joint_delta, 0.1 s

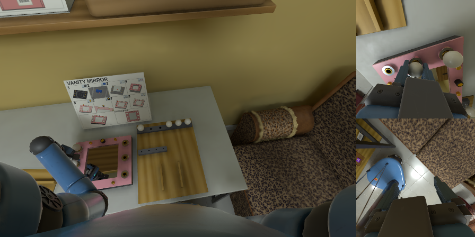R joints 99 -8 117 0 -109 -76, 32 -511 117, 0 0 -100, -40 -92 0, 94. L joints 52 8 91 0 -99 21, 331 537 73, 0 0 -100, 96 -30 0, 36. Torso joints 772. Base. Camera 100 4 884, 54 2 -84, 5 -100 0

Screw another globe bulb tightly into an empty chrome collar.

R500501499500500500500 L501498502501499244494 B500500500
